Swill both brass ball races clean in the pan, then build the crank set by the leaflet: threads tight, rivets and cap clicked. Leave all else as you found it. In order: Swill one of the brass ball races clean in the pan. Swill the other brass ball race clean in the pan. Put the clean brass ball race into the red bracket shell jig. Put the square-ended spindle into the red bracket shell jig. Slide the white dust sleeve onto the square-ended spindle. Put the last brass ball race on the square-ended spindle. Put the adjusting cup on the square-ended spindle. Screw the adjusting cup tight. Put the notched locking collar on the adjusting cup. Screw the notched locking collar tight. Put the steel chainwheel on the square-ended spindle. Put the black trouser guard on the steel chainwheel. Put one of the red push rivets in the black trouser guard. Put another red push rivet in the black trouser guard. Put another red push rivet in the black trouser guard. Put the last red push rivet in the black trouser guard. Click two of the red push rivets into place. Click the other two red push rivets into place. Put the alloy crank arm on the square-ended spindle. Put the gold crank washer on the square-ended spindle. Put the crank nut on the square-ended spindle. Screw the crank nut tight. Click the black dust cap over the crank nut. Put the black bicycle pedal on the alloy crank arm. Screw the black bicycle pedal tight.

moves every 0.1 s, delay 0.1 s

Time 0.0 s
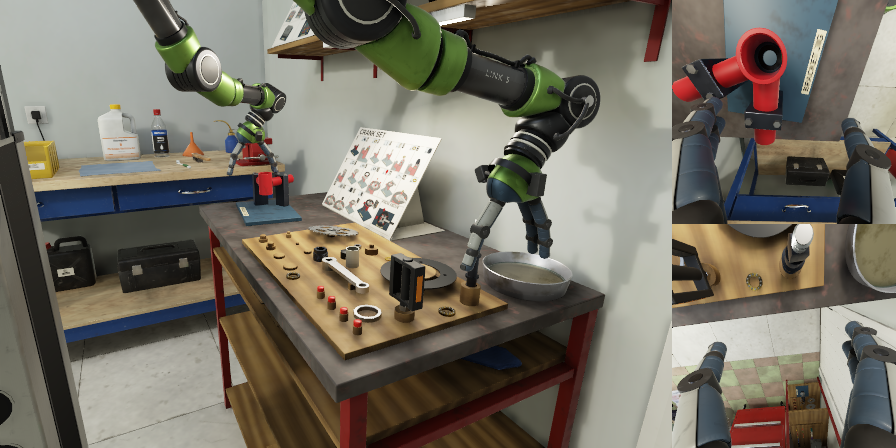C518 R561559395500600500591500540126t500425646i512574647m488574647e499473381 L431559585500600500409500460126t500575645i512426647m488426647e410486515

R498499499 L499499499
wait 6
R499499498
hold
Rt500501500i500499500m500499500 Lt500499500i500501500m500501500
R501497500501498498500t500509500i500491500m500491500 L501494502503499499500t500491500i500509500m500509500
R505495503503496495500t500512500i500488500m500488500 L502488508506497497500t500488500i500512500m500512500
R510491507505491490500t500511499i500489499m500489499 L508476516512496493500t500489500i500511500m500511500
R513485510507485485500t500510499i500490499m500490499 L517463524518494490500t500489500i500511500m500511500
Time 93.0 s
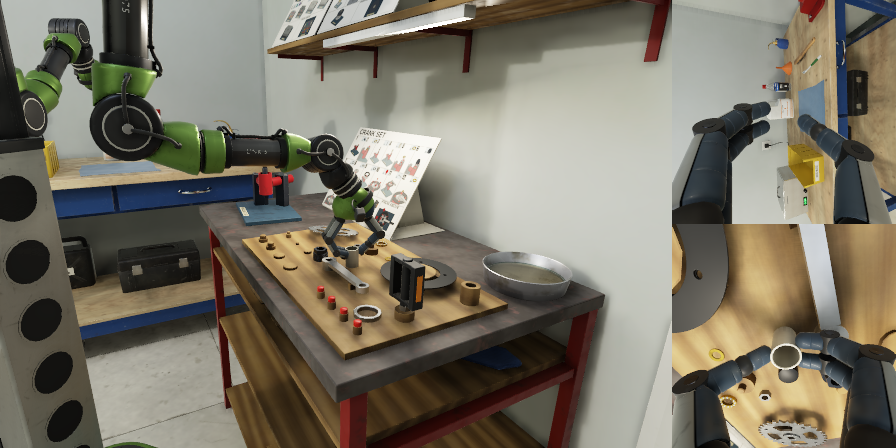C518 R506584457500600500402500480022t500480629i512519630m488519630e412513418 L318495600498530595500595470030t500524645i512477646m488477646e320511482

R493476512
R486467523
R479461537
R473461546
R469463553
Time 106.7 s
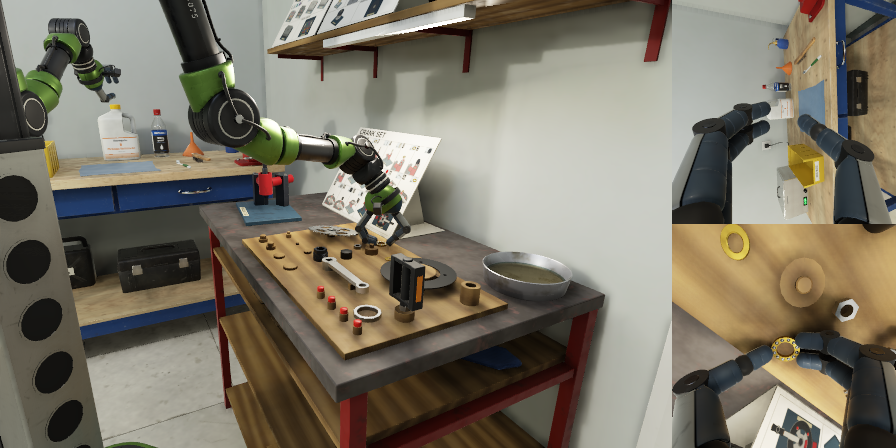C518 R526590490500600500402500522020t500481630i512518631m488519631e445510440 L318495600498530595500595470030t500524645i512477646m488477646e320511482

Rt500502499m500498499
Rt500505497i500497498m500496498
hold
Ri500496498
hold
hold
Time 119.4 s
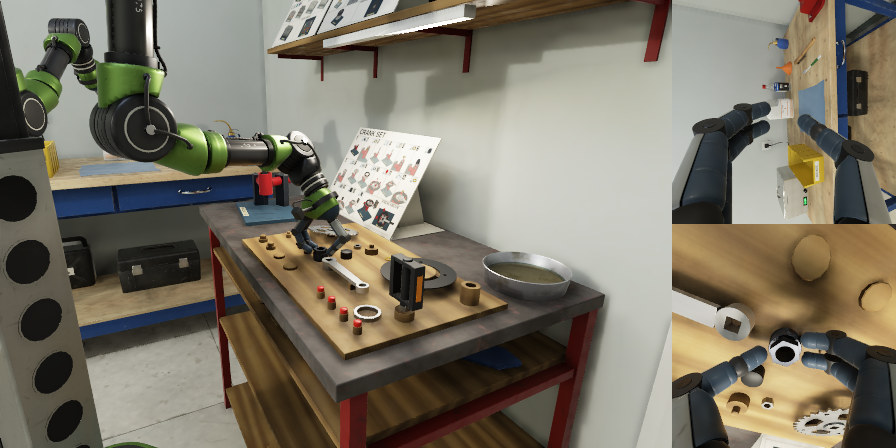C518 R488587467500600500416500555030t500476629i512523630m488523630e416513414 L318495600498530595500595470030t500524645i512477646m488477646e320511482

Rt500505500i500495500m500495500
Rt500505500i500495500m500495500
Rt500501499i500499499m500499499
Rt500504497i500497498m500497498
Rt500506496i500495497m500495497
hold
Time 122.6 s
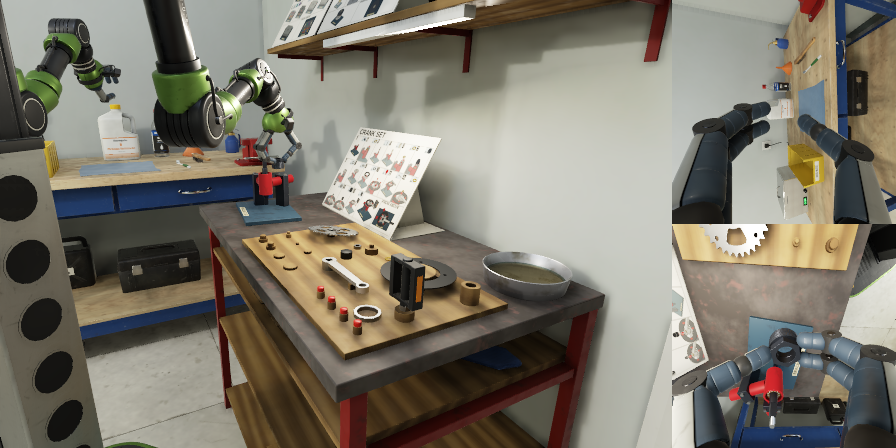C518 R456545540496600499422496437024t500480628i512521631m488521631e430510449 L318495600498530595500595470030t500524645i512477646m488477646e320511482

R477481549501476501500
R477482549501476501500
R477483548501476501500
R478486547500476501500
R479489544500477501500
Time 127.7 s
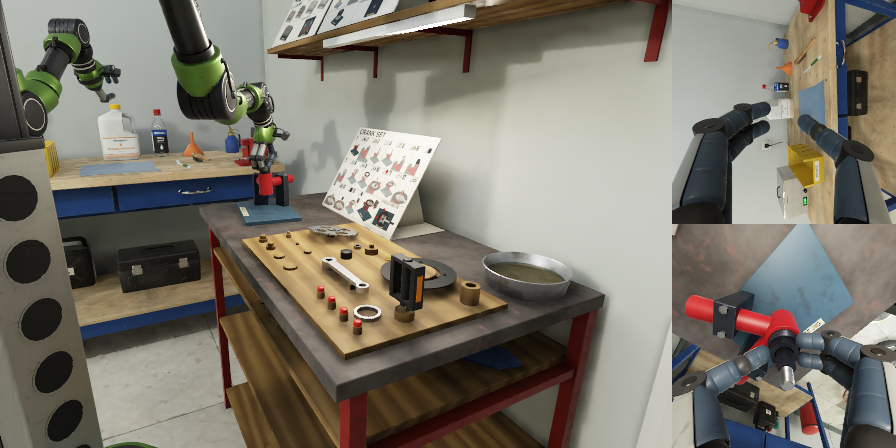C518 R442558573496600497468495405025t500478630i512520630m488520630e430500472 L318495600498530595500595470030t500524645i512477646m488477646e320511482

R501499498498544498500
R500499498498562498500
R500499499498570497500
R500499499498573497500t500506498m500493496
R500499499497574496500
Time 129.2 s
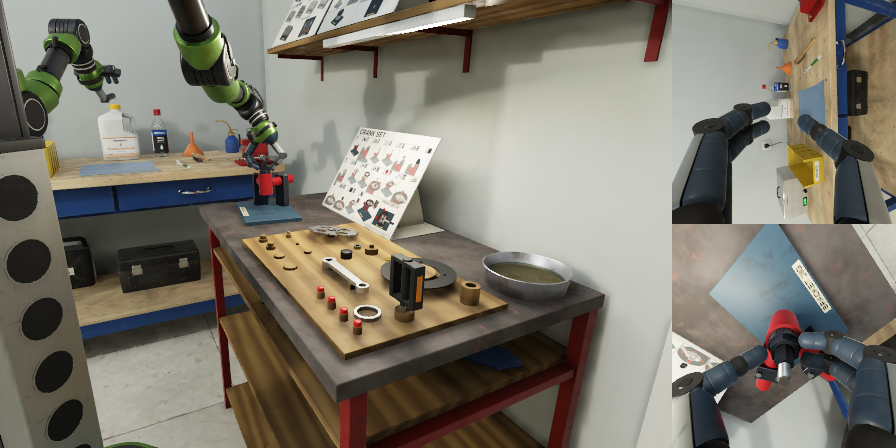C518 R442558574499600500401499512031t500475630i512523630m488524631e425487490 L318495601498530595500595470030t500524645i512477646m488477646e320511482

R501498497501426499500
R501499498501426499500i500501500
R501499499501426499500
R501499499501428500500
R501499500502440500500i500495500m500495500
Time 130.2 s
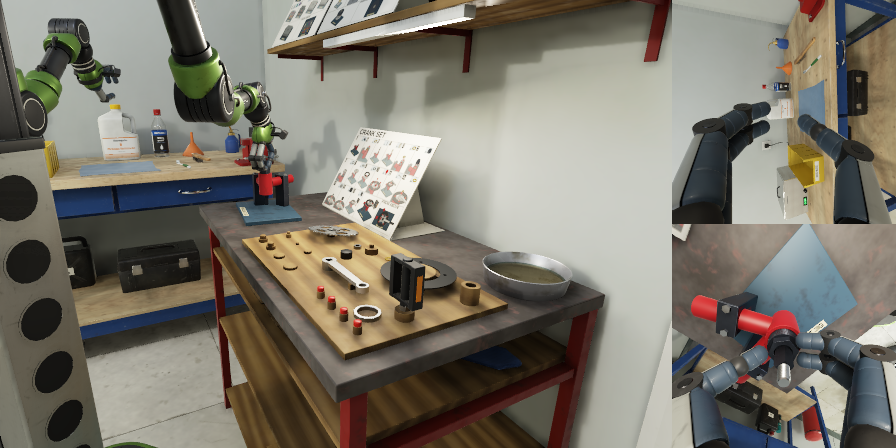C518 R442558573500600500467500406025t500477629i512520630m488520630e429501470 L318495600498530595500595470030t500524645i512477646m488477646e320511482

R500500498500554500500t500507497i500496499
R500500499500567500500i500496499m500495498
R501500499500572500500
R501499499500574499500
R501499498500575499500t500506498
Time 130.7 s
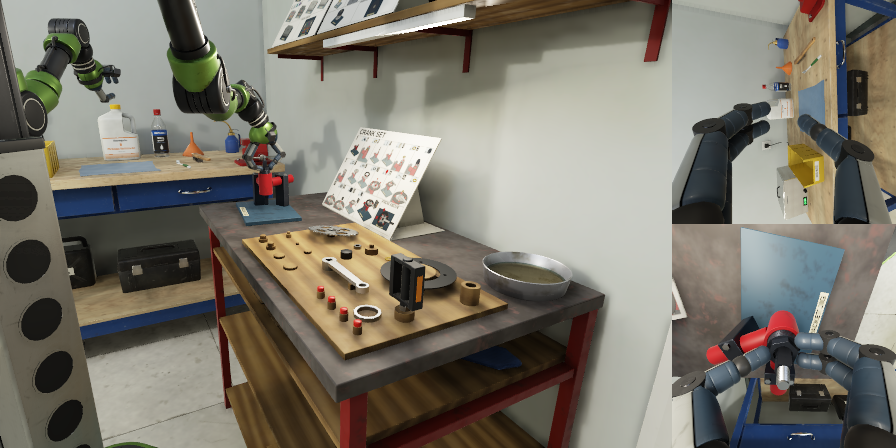C518 R442558573498600500407498464023t500479628i512519630m488519630e426495480 L318495600498530595500595470030t500524645i512477646m488477646e320511482

R501499498500575499500
R502499498500564499500
R502499497499542499500
R502499497499521499500
hold
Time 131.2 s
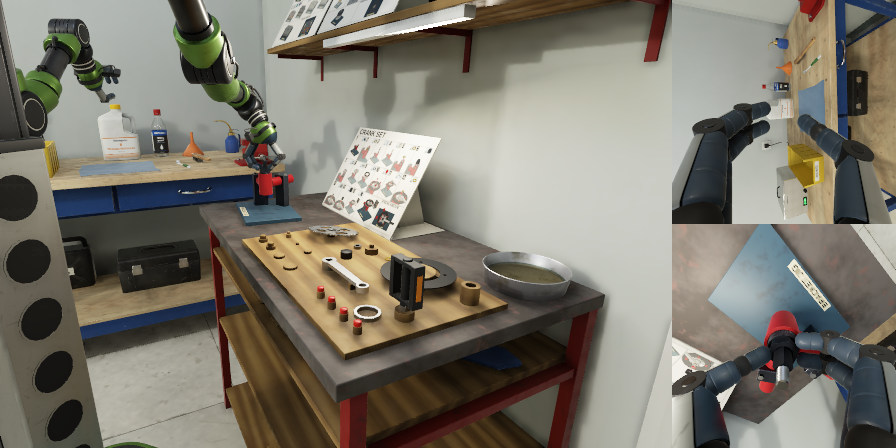C518 R442558573500600500408500540023t500479628i512519630m488520630e426480496 L318495601498530595500595470030t500524645i512477646m488477646e320511482

hold
hold
Rt500504498m500495498
R501498497t500501499i500498499m500498499
Rt500499500i500501500m500501500
R501497498500495500500t500498500i500502500m500502500
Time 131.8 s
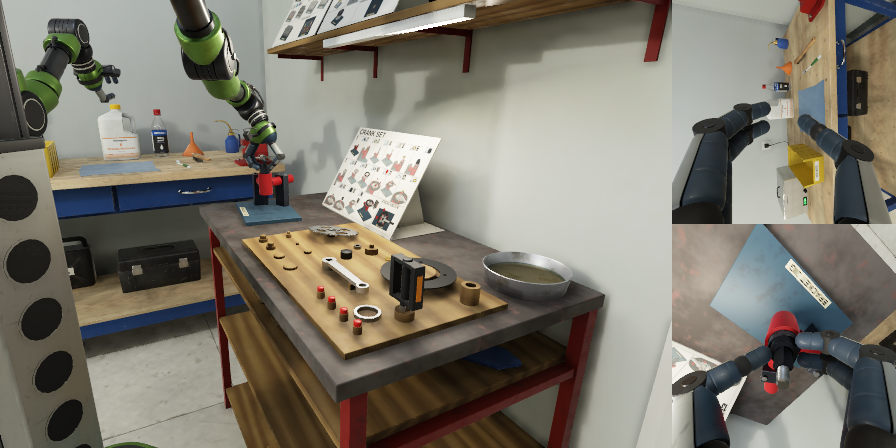C518 R442558573500600500409500542024t500479629i512520630m488520630e426480496 L318495601498530595500595470030t500524645i512477646m488477646e320511481

R501498498501476500500t500497500i500503500m500503500
R500498499501453500500
R500499498501436500500i500503500m500502500
R501498498500428500500t500499500
R501498498501426499500t500499501
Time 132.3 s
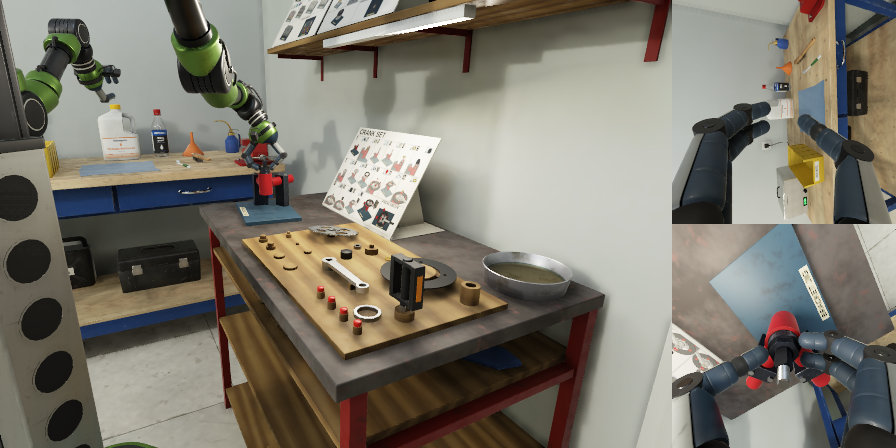C518 R442558573499600500400499493031t500476629i512523630m488524631e425492484 L318495600498530595500595470030t500524645i512477646m488477646e320511482

R501498499501426499500
R501499499502427499500
R501499500502430500500t500503500i500497500m500497500
R502499500502449500500t500505500i500495500m500495500
R501500500502471500500t500501500m500495500
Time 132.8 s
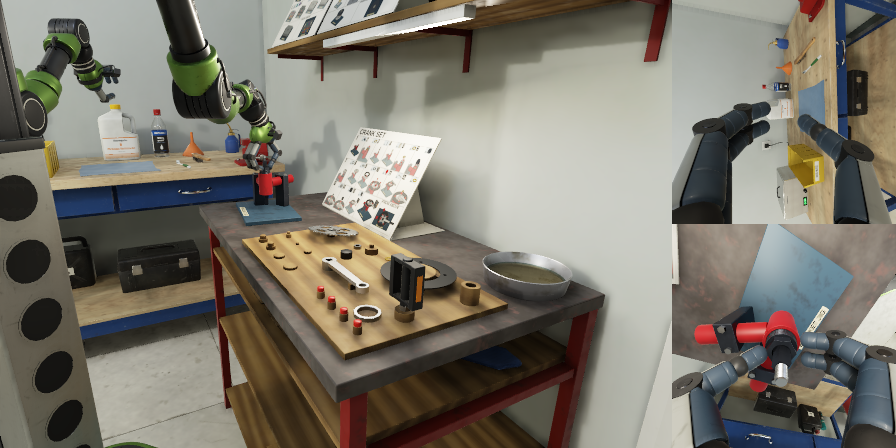C518 R442557573500600499454499411030t500476630i512523630m488523631e429501471 L318495600498530595500595470030t500524645i512477646m488477646e320511482

Rt500501499i500501500m500500499
R499501499501499500500t500503498i500500499m500500499
R500501498500519500500t500505497i500499499m500498499
R500501498500541500500t500506497i500497499m500497499
R500500498500561500500t500506497i500497499m500497499
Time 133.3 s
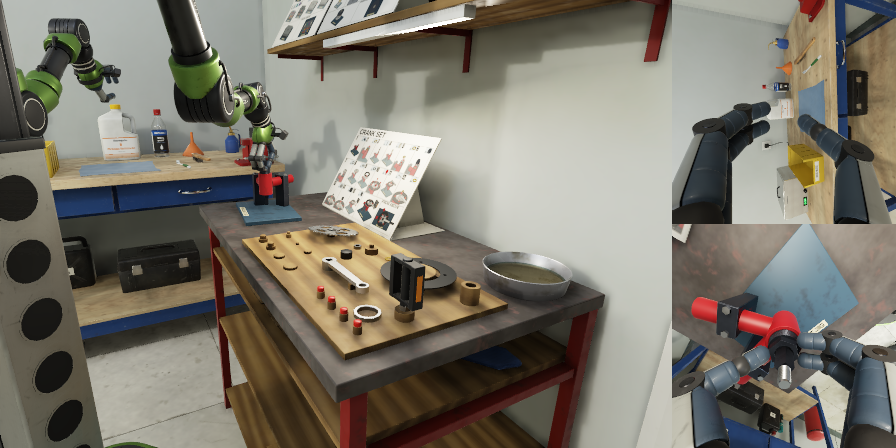C518 R443558573500600500460500408025t500478628i512520629m488520630e429501471 L318495600498530595500595470030t500524645i512477646m488477646e320511482

R500499498500570500500m500497499
R500499498500574499500t500506498i500497499m500496499
R501499498500576499500
R501499498500576499500
R501499498500575499500t500505498m500497499
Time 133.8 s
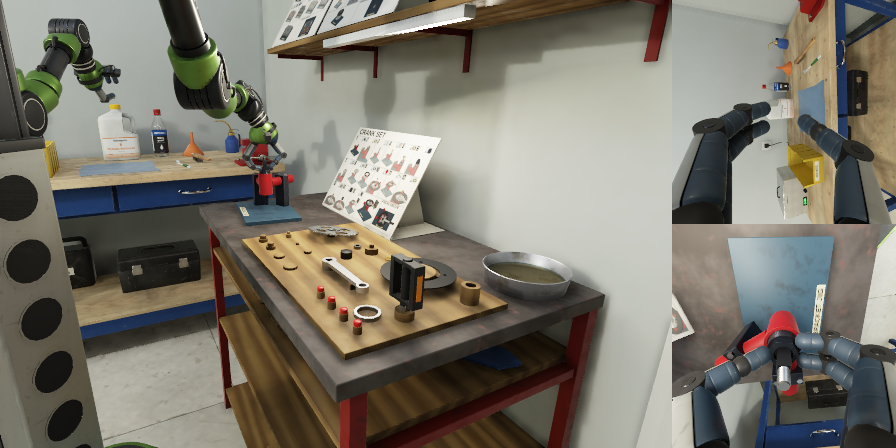C518 R442558573498600500402498481023t500479628i512519629m488520630e425491485 L318495600498530595500595470030t500524645i512477646m488477646e320511482

R501498497499557498500t500502500i500499500m500498500
R502497497499534498500t500499500i500501500m500501500
Rt500498500i500502500m500502500
R501497497499503499500t500497500i500503500m500502500
R501497498500482500500
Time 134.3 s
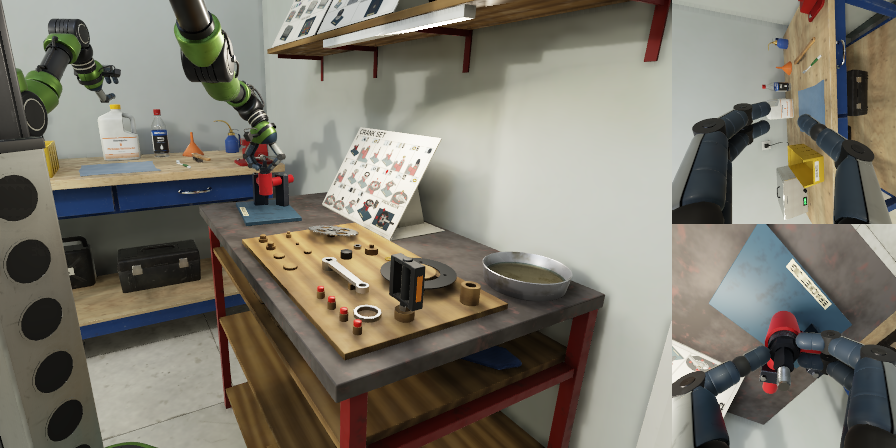C518 R442558573500600500409500541026t500478628i512521629m488521630e426480496 L318495601498530595500595470030t500524645i512477646m488477646e320511482

R500497498500459500500i500502500m500502500
R501499498500439500500t500499501i500502501m500502500
R501498498500429500500t500499501m500502500
R501498498501426499500
R501499498501426499500i500501500
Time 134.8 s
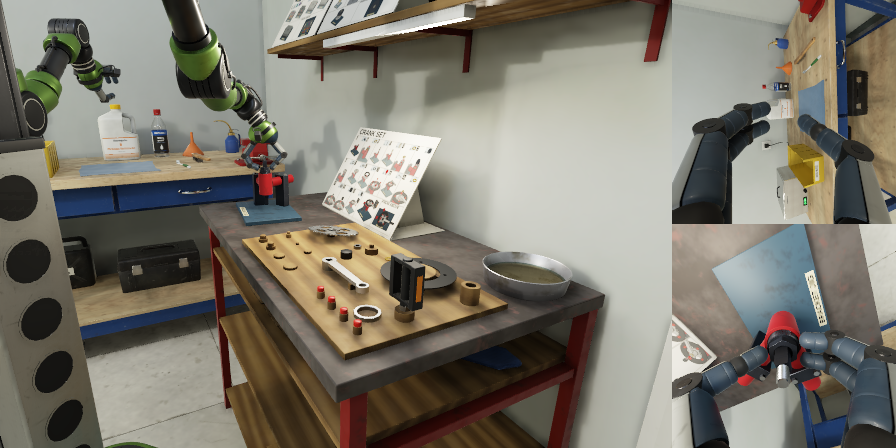C518 R442557573499600499403499477031t500475629i512523630m488524630e426494481 L318495600498530595500595470030t500524645i512477646m488477646e320511482

R501499498502427499500
R501499499502429500500t500501500i500498500m500499500
R502499500502444500500t500502500i500495500m500495500
R501500500502466500500t500501500
Rt500501500i500496500m500495500
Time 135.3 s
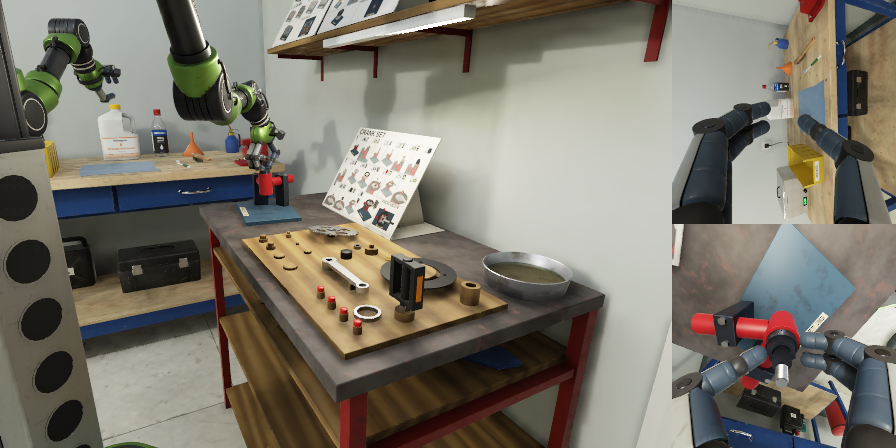C518 R442558573500600499462499407029t500475630i512521630m488522630e429501470 L318495600498530595500595470030t500524645i512477646m488477646e320511482

R499501499501497500500t500502499i500500499m500501500
R500501498500515500500t500504498i500499499m500500499
R500501498500538500500t500505498
R500500498500557501500t500504499
R500499498500569500500i500499500m500499500
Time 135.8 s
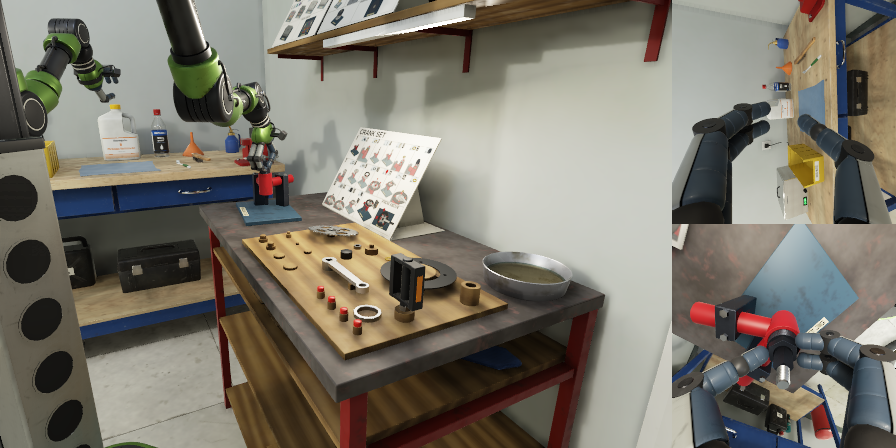C518 R442558573500600500449500414026t500477629i512519630m488520630e428500472 L318495600498530595500595470030t500524645i512477646m488477646e320511482

R501499498500573500500t500505499i500498500m500498500
R501499498500575499500t500505498
R501499498500576499500t500506498i500497499m500497499
R501500498499576499500t500506497i500496498
R501499497499561498500m500496498
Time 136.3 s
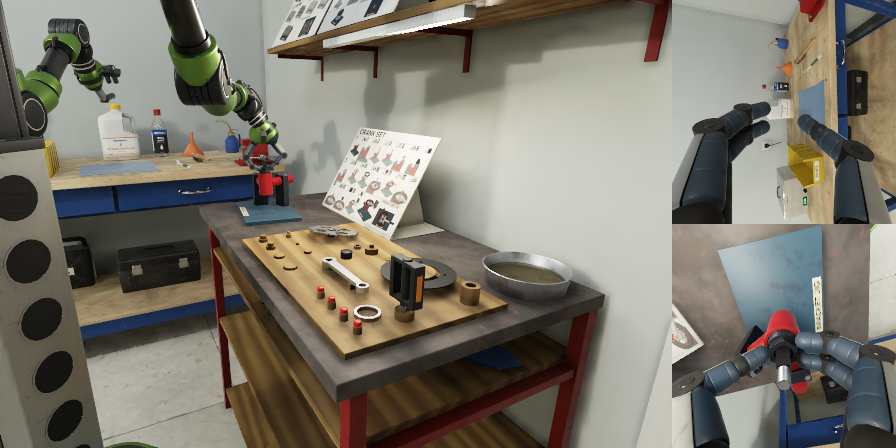C518 R442558573498600501400498498025t500477629i512519630m488520630e425488489 L318495600498530595500595470030t500524645i512477646m488477646e320511482

R502499497499538498500
hold
Rt500504499i500497499m500497499
R501499496
Ri500496499m500496499
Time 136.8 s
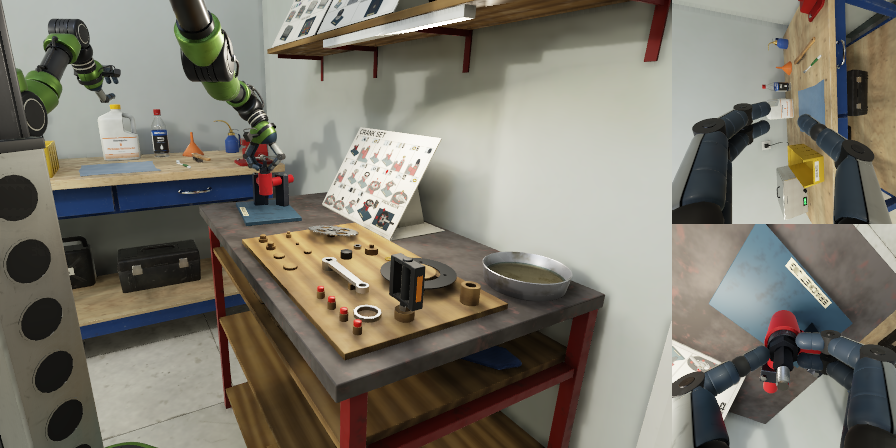C518 R442558573500600501409500541025t500478629i512520630m488520630e426480496 L318495601498530595500595470030t500524645i512477646m488477646e320511481

R501499497499500500500t500505497i500495498
Rt500506497m500495498
hold
Rt500505498
Rt500504499i500496499m500496499
Rt500501500i500499500m500499500
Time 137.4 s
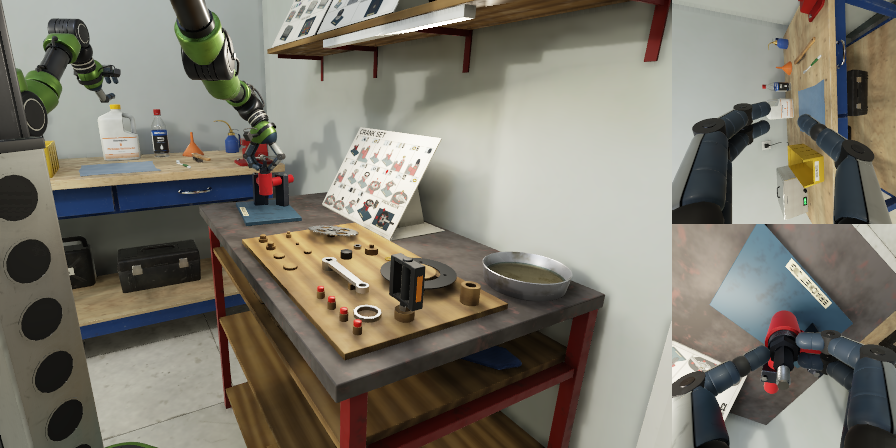C518 R442558573500600500409500541026t500478629i512520630m488521630e426479497 L318495600498530595500595470030t500524645i512477646m488477646e320511481

R501498497t500499500i500501500m500501500
Rt500498500i500502500m500502500
R500497497500495500500t500498500i500503500m500502500
R500497498501474500500i500502500
R500498499501452500500i500502500m500502500
R500499499501435500500t500499500i500502500
R501498498500428500500
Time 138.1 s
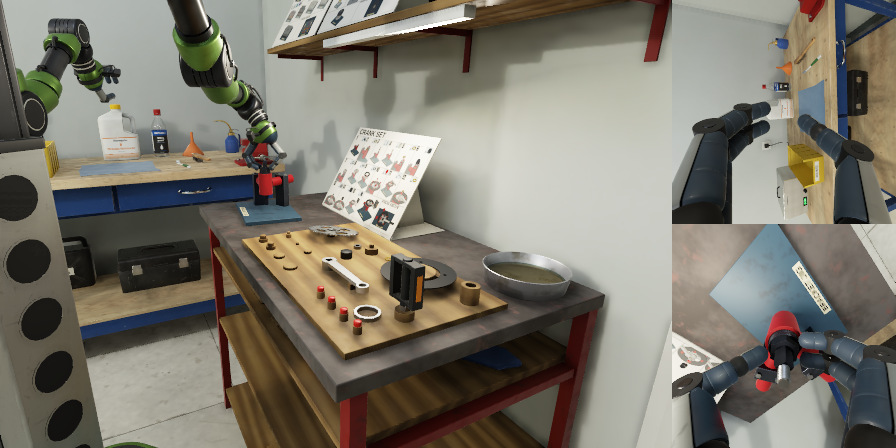C518 R442558573499600500401499511031t500475629i512523630m488523630e425489487 L318495601498530595500595470030t500524645i512477646m488477646e320511482

R501498498501426499500
R502499498501426499500
R502499499502427499500
R501499500502432500500i500496500m500496500
R501499500502451500500i500495500m500495500
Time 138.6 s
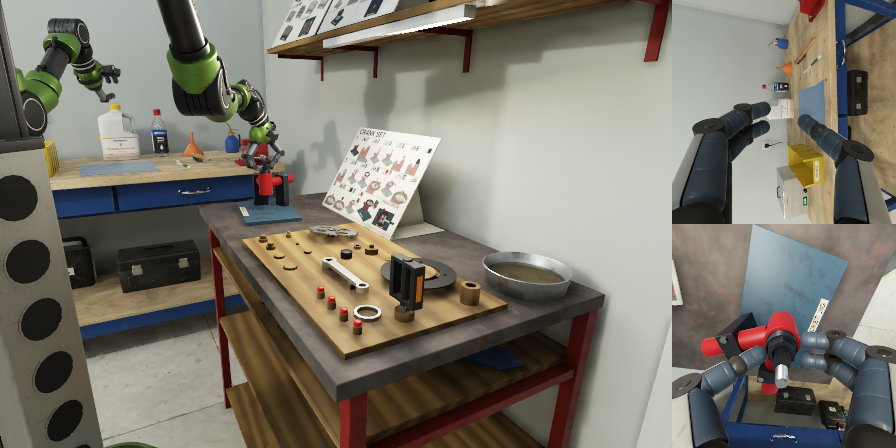C518 R442558573500600499439499420033t500474629i512524631m488524630e428500472 L318495600498530595500595470030t500524645i512477646m488477646e320511482

R501500500502473500500i500495500
Rt500502500i500499500m500501500
R500501499500501500500t500505499i500499499m500499499
R500501498500521500500t500504500i500498500m500498500
R500501498500543500500t500504500
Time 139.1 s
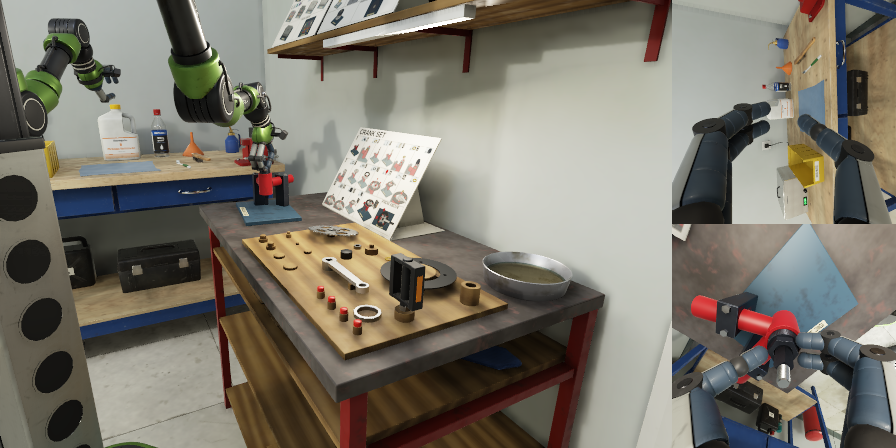C518 R442558573500600500467500406025t500477629i512520630m488520630e429501470 L318495600498530595500595470030t500524645i512477646m488477646e320511482

R500500498500562500500t500501500i500499500m500499500
R501499498500571500500t500504498i500498499m500498499
R501499498500574500500t500506497i500496498m500497498
R501499498500575499500
R501499498500575499500t500507497i500495498m500495498
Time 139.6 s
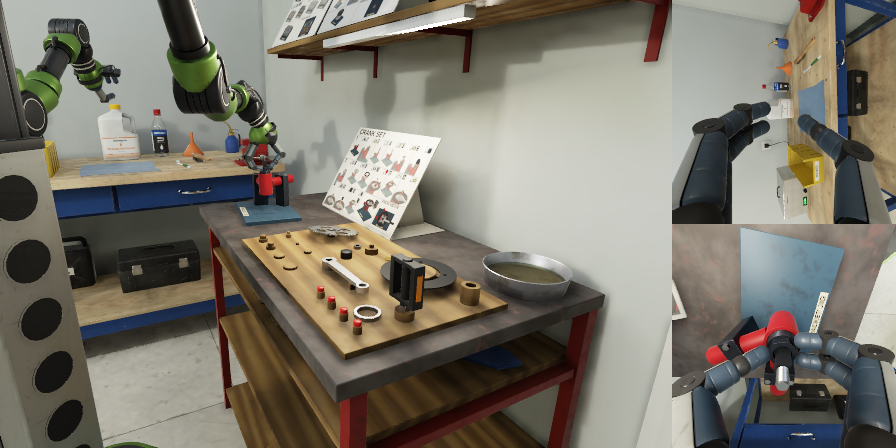C518 R442558573498600500407498464023t500478629i512518630m488519630e426494482 L318495601498530595500595470030t500524645i512477646m488477646e320511482

R501499498500572499500t500505498i500496499m500496499
R502498497499553499500t500502500i500498500m500498500
R502498497499531499500t500499500i500501500m500501500
R502497497t500498500i500502500m500502500
R502497498500501500500t500496500i500503500m500503500
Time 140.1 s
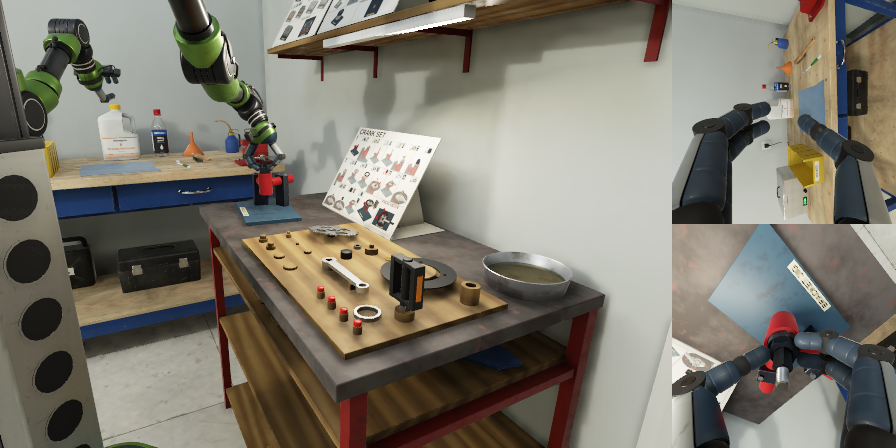C518 R442558573500600500408500540025t500478629i512519630m488521630e426480496 L318495601498530595500595470030t500524645i512477646m488477646e320511482

R501497499500479500500t500497500i500503500
R500498499500456500500t500499500
R500499498500437500500i500503500m500501500
R500498498501429500500m500501500
R501498498501426500500t500500501m500501500
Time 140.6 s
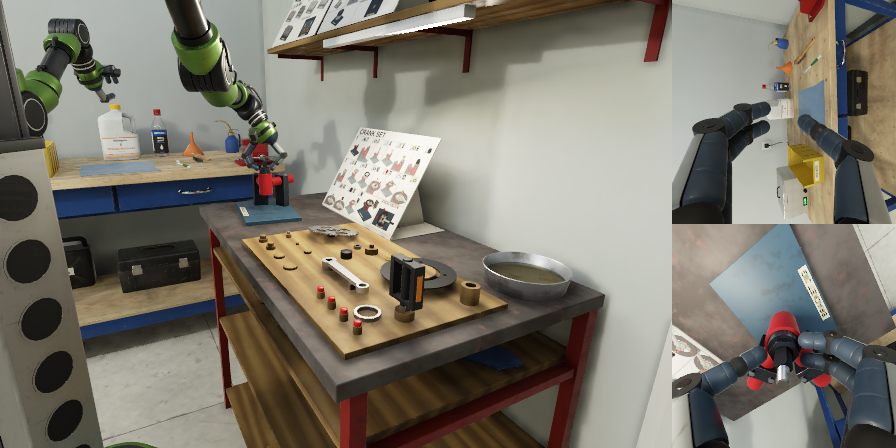C518 R442558573499600499400499495031t500475629i512523631m488523631e425492485 L318495600498530595500595470030t500524645i512477646m488477646e320511482

R501499498502426499500
R501499499502427499500
R501499499502429499500t500502500i500497500m500497500
R502499500502447500500t500505500i500495500m500495500
R501500500502468500500t500501500i500495500m500495500
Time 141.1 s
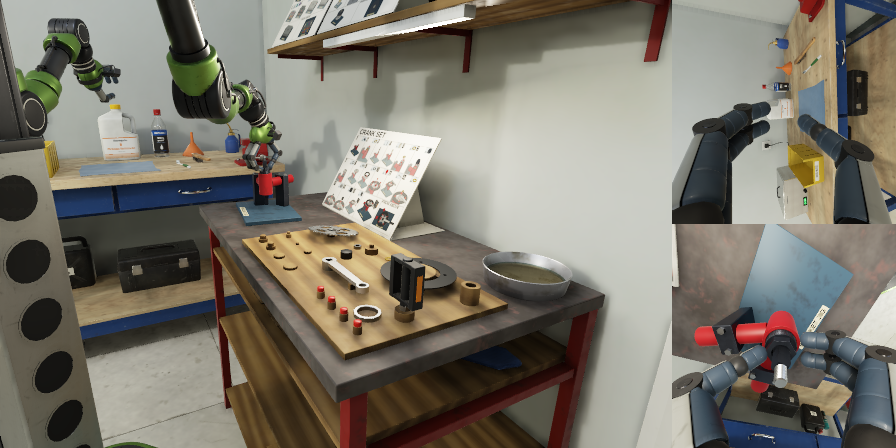C518 R442558573500600499452499412030t500475630i512523631m488523631e429501471 L318495600498530595500595470030t500524645i512477646m488477646e320511482

Rt500501499i500500499m500500499
R499501499501498500500t500503498i500500499m500500499
R499501498500517500500t500505497i500499499m500499499
R500501498499540500500t500506497i500498499m500498499
R500500497499559501500t500506497i500497499m500497499
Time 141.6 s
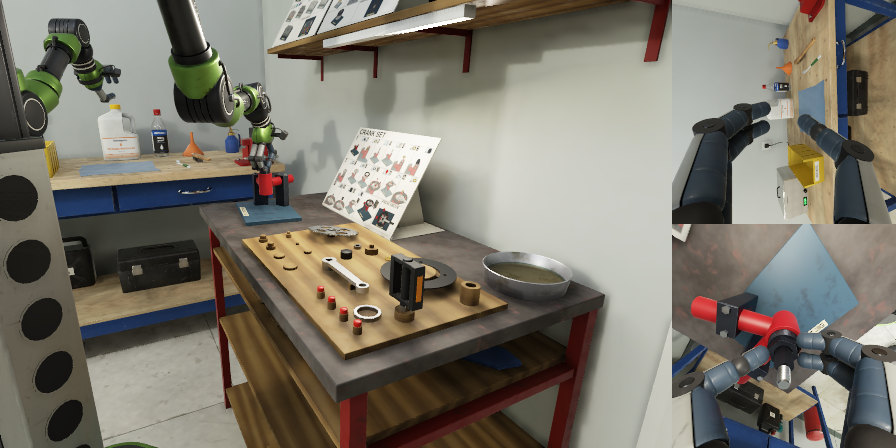C518 R442558573500600500461500408025t500477629i512520630m488520630e429501471 L318495600498530595500595470030t500524645i512477646m488477646e320511482

R500499498500570500500
R500499498501574499500
R501499498500575498500t500506498i500497499m500496499
R501499498500576498500
R501499497499575499500
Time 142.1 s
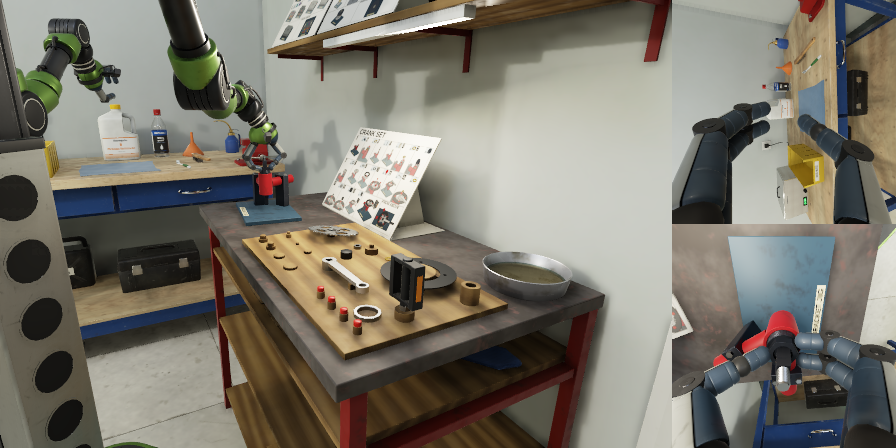C518 R442558573498600500402498479023t500478628i512519629m488519630e425491485 L318495600498530595500595470030t500524645i512477646m488477646e320511482

R502498497499559498500t500506498
R502498496499536498500
hold
Rt500504499i500497499m500497499
Rm500496499
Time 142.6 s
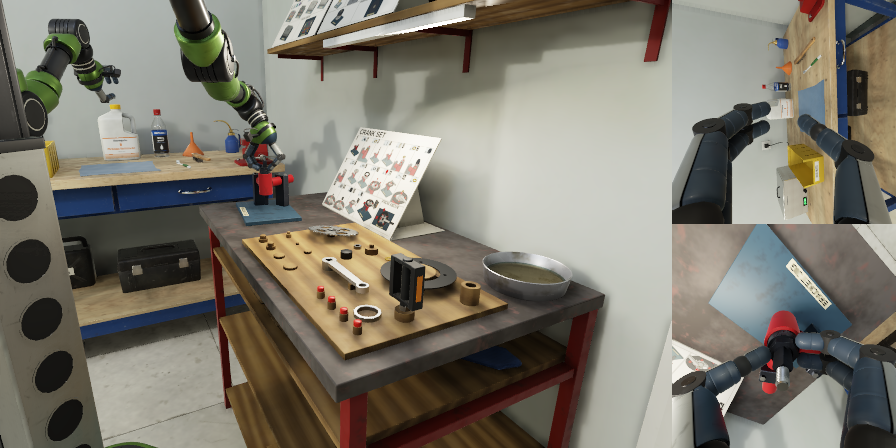C518 R442558573500600500409500541023t500479628i512519630m488520630e426480496 L318496601498530595500595470030t500524645i512477646m488477646e320511481

Rt500505498i500496499m500495498
Rt500503499i500497499m500496499
R501498497t500501500i500499500m500499500
Rt500499500i500501500m500501500
Rt500497500i500503500m500502500
R500497498500493500500t500497500m500503500
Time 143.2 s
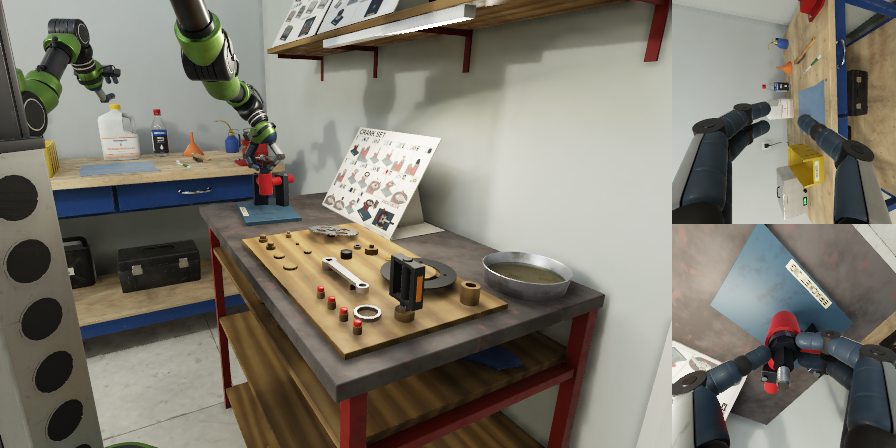C518 R442558573500600500409500541025t500479629i512520630m488521631e426480496 L318495601498530595500595470030t500524645i512477646m488477646e320511481

R500497499500472501500
R500498499500450501500i500502500
R501499498501434500500t500499500i500502500
R501499498501428499500t500499500
R501498498501426499500t500499500
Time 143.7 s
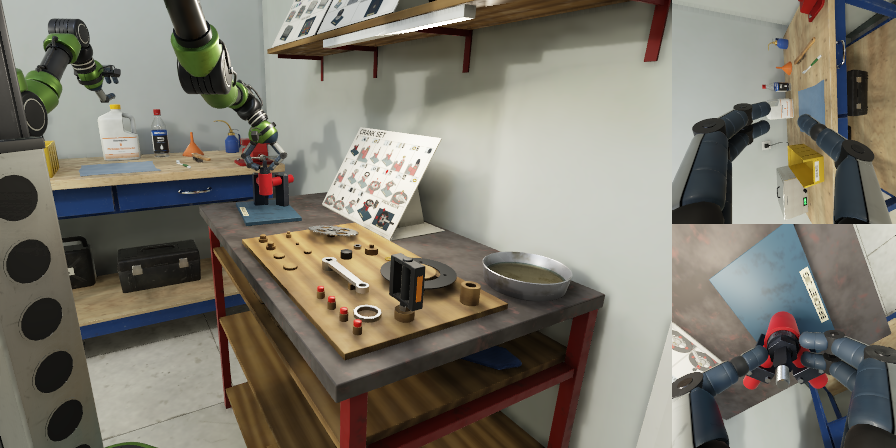C518 R442558573499600499401499489031t500475629i512524630m488524631e425493483 L318495601498530595500595470030t500524645i512477646m488477646e320511482

R501498498501426499500
R501499499501427500500
R501499500502433500500t500504500i500495500m500495500
R502500500502453500500t500500501
Ri500495500m500495500
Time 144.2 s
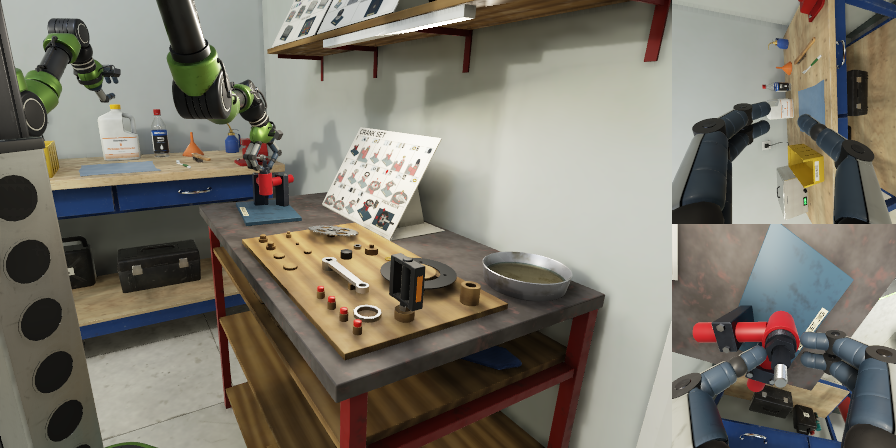C518 R442557573500600499456499410030t500475630i512522630m488522631e429501471 L318495600498530595500595470030t500524645i512477646m488477646e320511482

R500501499501491500500t500501499i500501500m500500499
R500501499501503500500t500506498i500499499m500498499
R500501498500524500500t500508496i500497498m500496498
R500500498500545500500t500508496i500495498
R500500498500563500500t500507497m500495498
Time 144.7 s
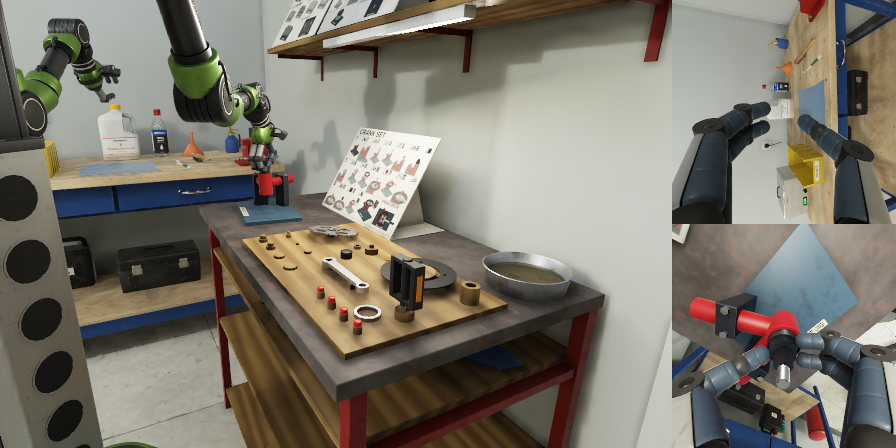C518 R442558573500600500457500410024t500478629i512518629m488519630e428501471 L318495600498530595500595470030t500524645i512477646m488477646e320511482

R501500498500571500500
R501500497500575499500i500499500
R501499497500575499500
R501499497500575498500
R501499497500571498500t500505499m500496499
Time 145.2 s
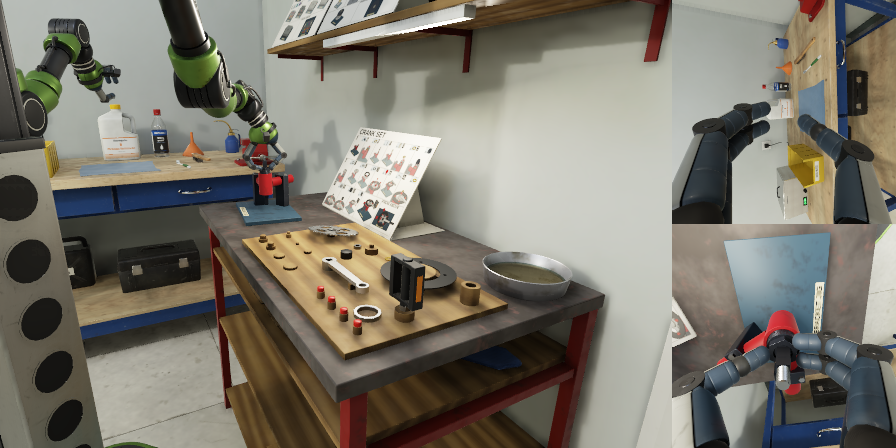C518 R442558573498600500401498486023t500478628i512517629m488519630e425490486 L318495601498530595500595470030t500524645i512477646m488477646e320511482

R501498496499552498500t500502500m500499500
R501498496499530499500t500499500i500501500m500501500
R501498496t500498500i500502500m500502500
R501497496499499500500t500497500i500503500m500502500
R501497498500477500500m500502500
